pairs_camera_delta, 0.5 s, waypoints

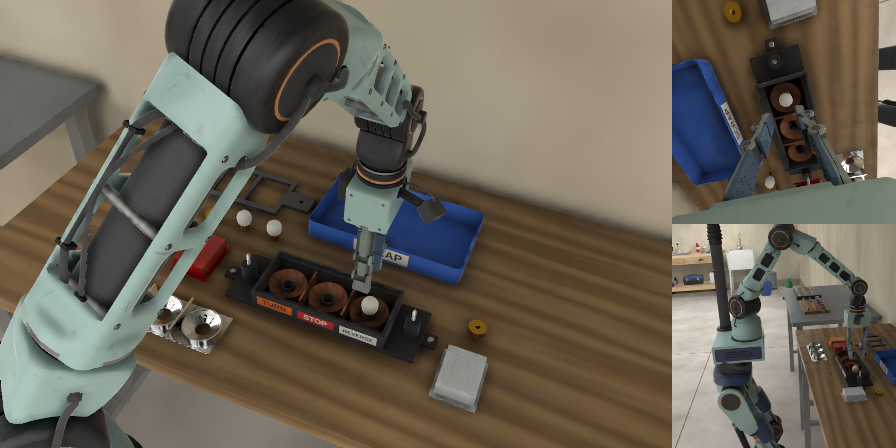R 48 65 942, -5 72 69, -39 62 -68, 37. Base. Camera 1660, 4 -73 -68

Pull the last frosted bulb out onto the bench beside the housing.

position x=+4 y=+48 z=+34 rotation rx=-0.4 ry=+0.0 rz=-0.2 | base forward=+0 left=+0 turn_left=+0.0
